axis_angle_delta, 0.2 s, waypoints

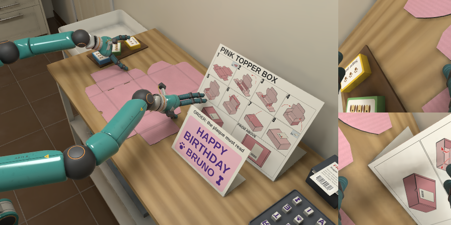R 848 -227 68, 81 2 -58, 53 -45 72, 126, tips 0 -72 147, 12 74 147, -12 74 147. L 838 239 59, 81 -3 -59, -46 -66 -59, 126, tips 0 73 146, 12 -74 147, -12 -74 147. Base. Camera 282 -934 912, 41 60 -69, 83 -56 0

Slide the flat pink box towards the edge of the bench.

right position: -1.2 0.3 -0.5; rotation: -0.91 0.37 0.16 0.6; thumb: 0.0 -0.9 -0.4; index: 0.0 0.0 0.0; middle: 0.0 0.0 0.0
left position: -1.1 -0.3 -0.6; rotation: 0.97 -0.19 -0.13 0.9; thumb: 0.0 0.3 -0.1
base: 0.0 0.0 0.0
